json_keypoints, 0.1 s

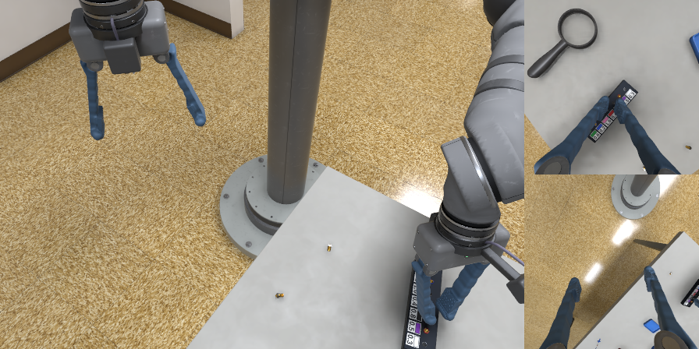R 504 -310 227, 0 0 -100, -8 100 0, 124. L 750 75 47, 27 2 -96, 10 -99 0, 12. Camera 925 -199 628, -61 7 -79, 11 99 0
{"right": {"points": [504.3, -309.7, 346.5, 509.9, -381.5, 226.5, 498.9, -237.9, 226.5]}, "left": {"points": [717.3, 71.7, 162.8, 751.4, 58.6, 47.4, 748.2, 90.5, 47.3]}}

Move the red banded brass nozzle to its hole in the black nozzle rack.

{"right": {"points": [504.3, -309.7, 346.6, 510.0, -381.4, 226.5, 498.9, -237.8, 226.6]}, "left": {"points": [732.8, 59.9, 157.5, 774.5, 48.0, 44.4, 771.3, 79.9, 44.4]}}
